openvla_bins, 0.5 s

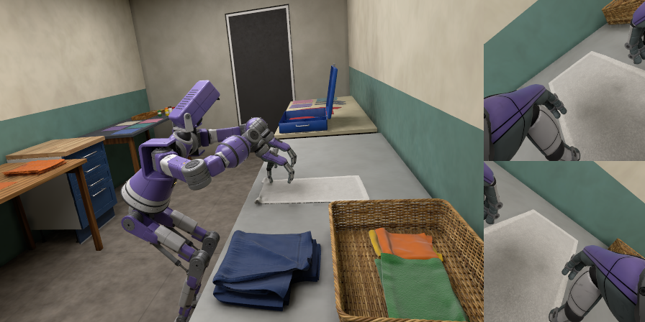R 165 79 1478, 13 95 28, 97 -7 -23, 63, tips 15 8 124, 21 86 125, 4 86 126, -13 87 122. L 204 19 1663, 14 95 27, -97 8 23, 64, tips 15 -8 124, 21 -86 125, 4 -86 125, -13 -86 122. Base. Camera 608, -12 -95 -28

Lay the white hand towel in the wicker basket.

148 159 137 130 124 130 168 128 128 128 128 128 128 128 128 128 128 128 128 145 159 135 129 123 130 170 128 128 128 128 128 128 128 128 128 128 128 128 128 128 128
